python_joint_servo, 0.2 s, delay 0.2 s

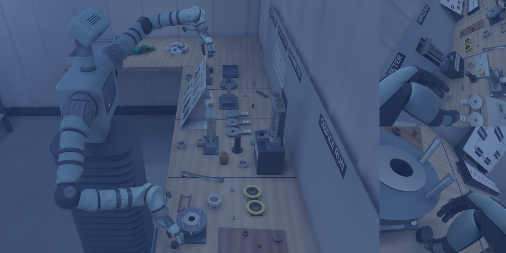R joints -1 63 -23 106 39 -78 106, 370 -469 43, 0 0 -100, 71 -71 0, 40, tips 12 13 104, 20 66 105, 5 66 106. L joints 77 89 -59 85 146 -84 -10, 488 375 425, -1 0 -100, -65 76 0, 33, tips 13 -17 104, 20 -62 105, 5 -62 105. Torso joints 358. Base. Camera 519 -1330 1148, -7 82 -56, 100 5 -4
right.servo_j([-0.023, 1.099, -0.409, 1.849, 0.688, -1.364, 1.844])
right.gripper.move(0.040)
right.move_thumb(0.012, 0.013, 0.104)
right.move_index(0.020, 0.066, 0.105)
right.move_middle(0.005, 0.066, 0.106)
left.servo_j([1.339, 1.556, -1.037, 1.488, 2.547, -1.469, -0.180])
left.gripper.move(0.033)
left.move_thumb(0.013, -0.017, 0.104)
left.move_index(0.020, -0.062, 0.105)
left.move_middle(0.005, -0.062, 0.105)
torso.move(0.358)
base.move(0.000, 0.000, 0.000)

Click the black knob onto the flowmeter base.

right.servo_j([-0.021, 1.100, -0.410, 1.848, 0.692, -1.365, 1.841])
right.gripper.move(0.041)
right.move_thumb(0.013, 0.013, 0.104)
left.servo_j([1.369, 1.602, -1.046, 1.503, 2.486, -1.447, -0.038])
left.move_thumb(0.013, -0.016, 0.105)
left.move_index(0.020, -0.062, 0.106)
